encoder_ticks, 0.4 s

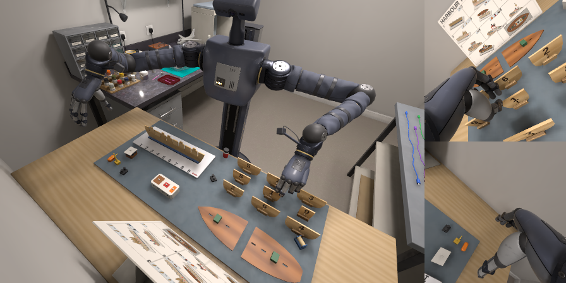R joints 77 51 -52 94 -119 88 -147, 618 -304 234, 0 0 -100, 100 0 0, 96, tips 15 -12 123, 21 106 124, 4 106 125, -13 107 122, -28 104 102. L joints 69 92 -78 120 64 -42 32, 483 397 91, 12 -2 -99, -99 12 -12, 7, tips 16 -37 122, 23 -59 124, 6 -59 123, -10 -40 63, -21 -39 57. Torso joints 619. Base. Camera 963 327 671, -67 -30 -67, -45 89 6
2928,2632,1458,3117,698,3049,375,96,15,-12,123,21,106,124,4,106,125,-13,107,122,-28,104,102,2832,3094,1156,3412,2774,1573,2417,7,16,-37,122,23,-59,124,6,-59,123,-10,-40,63,-21,-39,57,619,0,0,2048

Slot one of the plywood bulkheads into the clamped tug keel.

2928,2632,1458,3117,698,3049,375,96,15,-12,123,21,106,124,4,106,125,-13,107,122,-28,104,102,2814,3087,1144,3409,2740,1593,2442,19,15,-30,124,24,-64,125,7,-64,125,-10,-40,65,-21,-39,59,619,0,0,2048
